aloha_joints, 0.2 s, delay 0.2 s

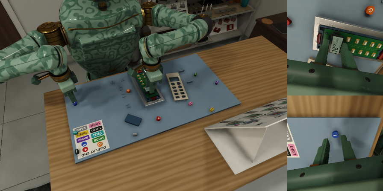R joints 116 62 -75 134 -121 128 -72, 431 -245 864, 0 0 -100, -99 -17 0, 26. L joints 123 24 -86 102 -118 119 -55, 527 68 874, 0 1 -100, -100 6 0, 27. Torso joints 109. Base. Camera 989 -180 1468, -57 27 -78, 42 91 0
[2.154, 0.419, -1.500, 1.777, -2.063, 2.080, -0.963, 0.24, 2.022, 1.088, -1.301, 2.330, -2.110, 2.231, -1.265, 0.24, 0.109, 0.000, 0.000, 0.000]

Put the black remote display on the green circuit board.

[2.146, 0.422, -1.502, 1.780, -2.067, 2.072, -0.958, 0.15, 2.016, 1.090, -1.302, 2.332, -2.113, 2.225, -1.262, 0.24, 0.109, 0.000, 0.000, 0.000]
